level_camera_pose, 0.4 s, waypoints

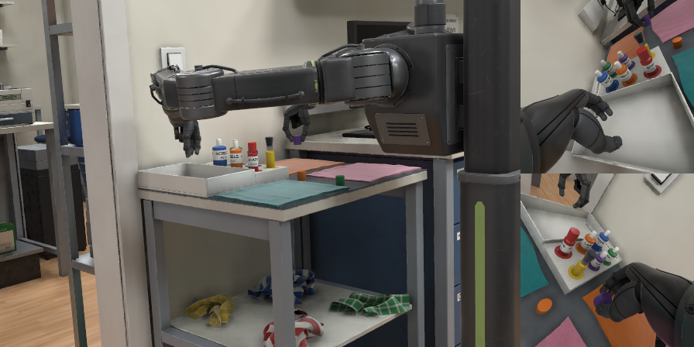R 90 190 1805, 0 100 0, -92 0 40, 15, tips 12 25 105, 20 53 105, 5 52 105, -8 35 48, -19 35 44. L -183 197 1667, 0 100 0, -20 0 -98, 35, tips 13 -15 104, 20 -63 105, 5 -63 105, -8 -34 55, -18 -33 50. Base. Camera 1095, -1 15 99, 100 5 0
R523547701500600500408500540015t500500500i500500500m500500500r500500500l500500500 L454549667500600500480500402035t500500500i500500500m500500500r500500500l500500500 B500500500

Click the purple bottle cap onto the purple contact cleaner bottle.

R514536702500600499408500539001t501509497i499496499m501495498l501499500 Li500501500l501500499
